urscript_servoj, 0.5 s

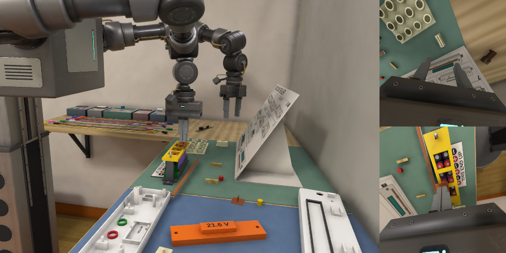R joints 100 -2 -112 101 -67 5 112, 447 -1 105, 1 0 -100, -98 17 -1, 0. L joints 102 22 -118 71 -71 18 90, 628 261 142, 0 0 -100, 76 66 0, 55. Torso joints 762. Camera 498 -830 337, -4 97 -23, 100 5 3
servoj([1.7456, -0.0320, -1.9509, 1.7638, -1.1631, 0.0949, 1.9567]) # right
rq_move(254) # right
servoj([1.7790, 0.3802, -2.0624, 1.2347, -1.2431, 0.3139, 1.5730]) # left
rq_move(127) # left
set_torso([0.762])

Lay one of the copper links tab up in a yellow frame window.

servoj([1.7247, -0.0991, -1.9425, 1.7311, -1.1661, 0.0863, 1.9647]) # right
rq_move(255) # right
servoj([1.7788, 0.3813, -2.0622, 1.2356, -1.2423, 0.3134, 1.5730]) # left
